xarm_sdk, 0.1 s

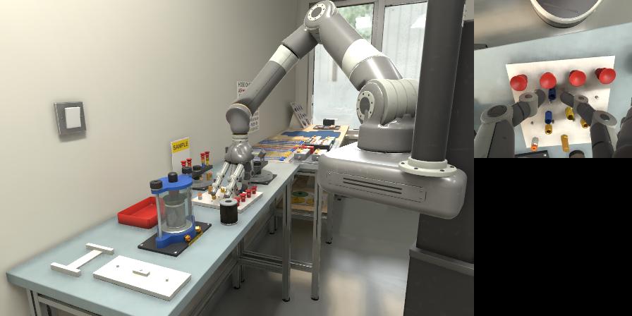R 556 -9 898, -1 2 -100, -14 99 3, 23, tips 0 -25 176, 30 124 157, 0 22 178, -30 125 157. Base. Camera -173 772 1257, 67 -71 -22, -73 -69 -3
arm.set_servo_cartesian([556.4, -9.3, 898.1, 178.5, -0.2, -172.1])
arm.set_gripper_position(131)
arm.move_thumb(0.0, -24.5, 176.2)
arm.move_index(30.3, 124.2, 157.3)
arm.move_middle(0.0, 22.3, 178.4)
arm.move_ring(-30.3, 124.5, 157.0)
base.move(0.0, 0.0, 0.0)

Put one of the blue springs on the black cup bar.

arm.set_servo_cartesian([556.1, -9.1, 895.1, 178.6, -0.1, -172.1])
arm.set_gripper_position(132)
arm.move_thumb(0.0, -24.7, 176.2)
arm.move_index(30.3, 124.3, 157.3)
arm.move_middle(0.0, 22.2, 178.5)
arm.move_ring(-30.3, 124.9, 156.6)
